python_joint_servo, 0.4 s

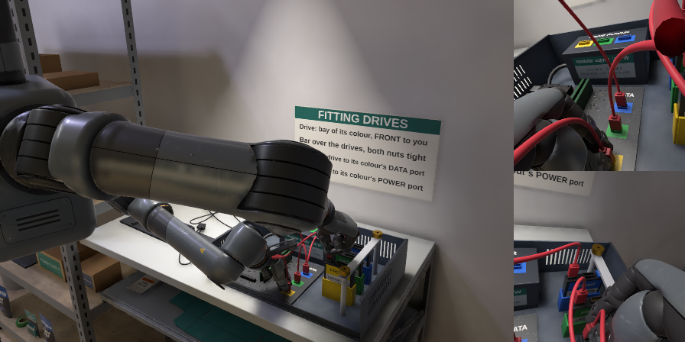R joints 64 68 -93 110 29 -45 113, 609 -168 137, 7 30 -95, 95 -31 -3, 0, tips 14 40 122, 24 55 126, 6 46 121, -13 42 57. L joints 39 0 -75 71 -2 -94 142, 526 -102 37, 31 -20 -93, -56 -83 -1, 0, tips 16 -40 122, 24 -56 126, 6 -42 120, -14 -42 56. Torso joints 712. Base. Camera 10 -790 636, 51 79 -34, 83 -55 -3
right.servo_j([1.124, 1.188, -1.626, 1.923, 0.503, -0.779, 1.980])
right.gripper.move(0.000)
right.move_thumb(0.014, 0.040, 0.122)
right.move_index(0.024, 0.055, 0.126)
right.move_middle(0.006, 0.046, 0.121)
right.move_ring(-0.013, 0.042, 0.057)
left.servo_j([0.687, 0.004, -1.314, 1.239, -0.040, -1.646, 2.486])
left.gripper.move(0.000)
left.move_thumb(0.016, -0.040, 0.122)
left.move_index(0.024, -0.056, 0.126)
left.move_middle(0.006, -0.042, 0.120)
left.move_ring(-0.014, -0.042, 0.056)
torso.move(0.712)
base.move(0.000, 0.000, 0.000)

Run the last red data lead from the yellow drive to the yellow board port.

right.servo_j([1.108, 1.171, -1.629, 1.901, 0.490, -0.772, 1.985])
right.move_thumb(0.023, 0.080, 0.098)
right.move_index(0.022, 0.025, 0.111)
right.move_middle(0.006, 0.034, 0.113)
left.servo_j([0.689, 0.003, -1.313, 1.231, -0.037, -1.642, 2.485])
left.move_thumb(0.023, -0.079, 0.099)
left.move_index(0.021, -0.025, 0.111)
left.move_middle(0.006, -0.031, 0.112)
left.move_ring(-0.013, -0.042, 0.057)
